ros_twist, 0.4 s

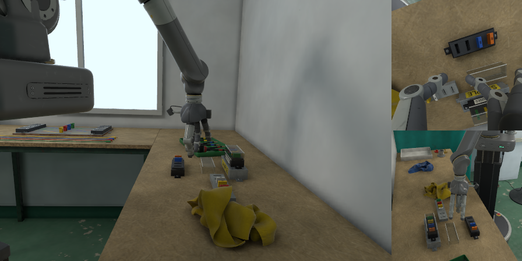R 620 -116 111, 6 0 -100, 99 8 6, 40, tips 0 -33 176, 30 124 157, 0 30 178, -30 124 157. Base. Camera -237 -450 338, 92 35 -17, 36 -93 3

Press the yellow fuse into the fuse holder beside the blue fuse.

twist: {linear: {x: -0.076, y: -0.120, z: 0.000}, angular: {x: 0.01, y: 0.01, z: 1.61}}
gripper: {position: 0.040}
thumb: {thumb_x: 0.000, thumb_y: 0.000, thumb_z: 0.000}
index: {index_x: 0.000, index_y: 0.000, index_z: 0.000}
middle: {middle_x: 0.000, middle_y: 0.000, middle_z: 0.000}
ring: {ring_x: 0.000, ring_y: 0.000, ring_z: 0.000}
cmd_vel: {linear: {x: 0.000, y: 0.000}, angular: {z: 0.000}}
